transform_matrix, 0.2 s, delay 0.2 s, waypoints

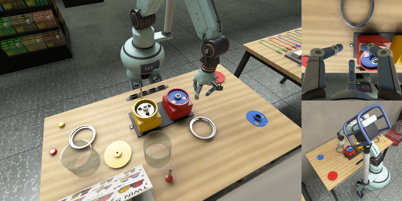R 500 95 172, 0 0 -100, -51 -86 0, 51, tips 0 -34 146, 29 17 146, -29 17 146. Base. Camera 877 -322 718, -61 24 -76, 39 92 -3
matrix: 0.862 -0.507 0.001 0.500 -0.507 -0.862 0.004 0.095 -0.001 -0.004 -1.000 0.172; gripper: 0.051; thumb: 0.000 -0.034 0.146; index: 0.029 0.017 0.146; middle: -0.029 0.017 0.146
base: 0.000 0.000 0.000

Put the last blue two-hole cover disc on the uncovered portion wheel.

matrix: 0.857 -0.515 -0.001 0.500 -0.515 -0.857 0.001 0.094 -0.001 0.000 -1.000 0.171
base: 0.008 0.018 0.000
